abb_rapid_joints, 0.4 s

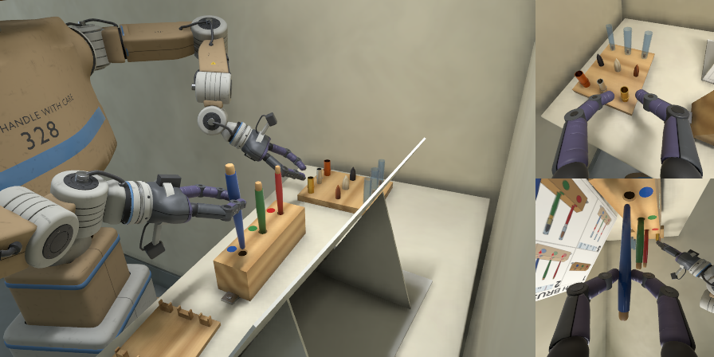R joints 83 57 -107 134 3 -37 -10, 442 -113 178, 69 62 -36, -67 75 0, 12, tips 0 -14 145, 0 14 145. L joints 92 26 -114 110 -54 -62 -106, 533 190 76, 82 1 -57, 1 -100 0, 30, tips 0 24 146, 0 -23 146. Torso joints 457. Base. Camera 588 -657 509, -14 87 -47, 99 12 -7
T_ROB_R: MoveAbsJ [83.2,57.0,-107.3,134.2,3.5,-37.4,-10.2], vmax, fine, tool0;
T_ROB_R: g_MoveTo 11.9;
T_ROB_R: Set_thumb [0.0,-14.3,145.0];
T_ROB_R: Set_index [0.0,14.2,145.5];
T_ROB_L: MoveAbsJ [91.9,26.1,-113.6,109.7,-54.4,-62.2,-106.2], vmax, fine, tool0;
T_ROB_L: g_MoveTo 30.3;
T_ROB_L: Set_thumb [0.0,23.8,146.1];
T_ROB_L: Set_index [0.0,-23.1,146.2];
Set_torso [457.2];
Set_base [0.0,0.0,0.0];

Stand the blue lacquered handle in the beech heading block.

T_ROB_R: MoveAbsJ [84.2,56.2,-107.5,134.0,0.9,-38.1,-7.9], vmax, fine, tool0;
T_ROB_R: g_MoveTo 0.0;
T_ROB_R: Set_thumb [0.0,6.9,134.6];
T_ROB_R: Set_index [0.0,-16.6,128.8];
T_ROB_L: g_MoveTo 31.2;
T_ROB_L: Set_thumb [0.0,24.0,146.2];
T_ROB_L: Set_index [0.0,-24.2,146.2];
